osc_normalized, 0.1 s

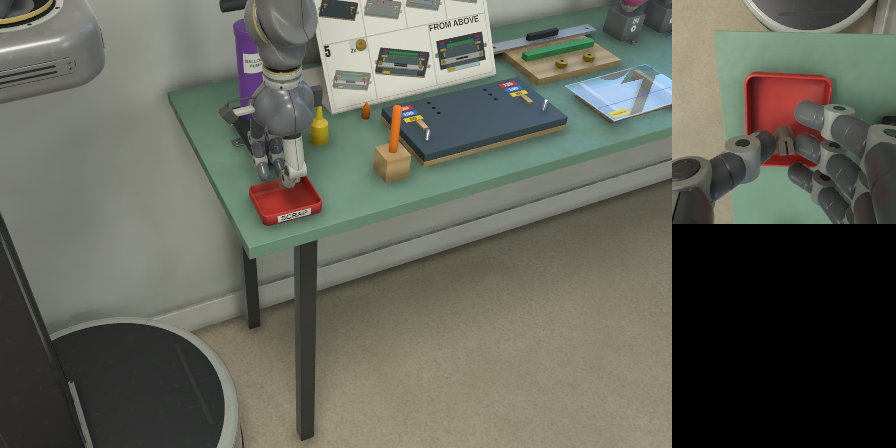R 406 -106 77, -1 0 -100, 9 100 0, 15, tips 0 -19 175, 30 17 177, 0 19 178, -30 15 177. Base. Camera 28 -953 792, 37 65 -67, 88 -47 3

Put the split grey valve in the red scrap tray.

[0.004, 0.001, -0.019, 0.000, 0.000, 0.000, 1.00, 0.000, 0.000, 0.000, 0.000, 0.000, 0.000, 0.000, 0.000, 0.000, 0.000, 0.000, 0.000, 0.000, 0.000, 0.000]
